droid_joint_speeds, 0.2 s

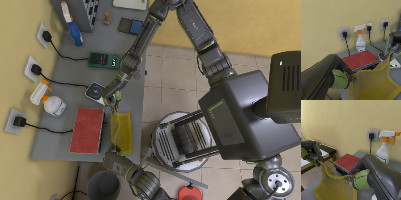R joints -38 124 11 118 99 12 53, 484 -205 139, 12 70 -71, 98 2 19, 0, tips 14 38 125, 17 52 126, 6 45 63, -10 43 56, -22 42 51. L joints 63 28 -60 103 56 -55 51, 519 -50 137, -3 -53 -85, -90 39 -21, 0, tips 16 -39 126, 17 -53 126, 6 -45 63, -10 -43 56, -22 -42 51. Torso joints 343. Camera 471 17 861, -21 -29 -93, -94 31 11

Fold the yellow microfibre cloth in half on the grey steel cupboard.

[-0.45, 0.22, 0.12, -0.28, 0.10, 0.36, -0.43, 1.00, 0.000, 0.000, 0.000, 0.000, 0.000, 0.000, 0.000, 0.000, 0.000, 0.000, 0.000, 0.000, 0.000, 0.000, 0.000, -0.11, -0.08, -0.10, -0.27, -0.14, 0.35, -0.39, 1.00, 0.000, 0.000, 0.000, 0.000, 0.000, 0.000, 0.000, 0.000, 0.000, 0.000, 0.000, 0.000, 0.000, 0.000, 0.000, 0.000]
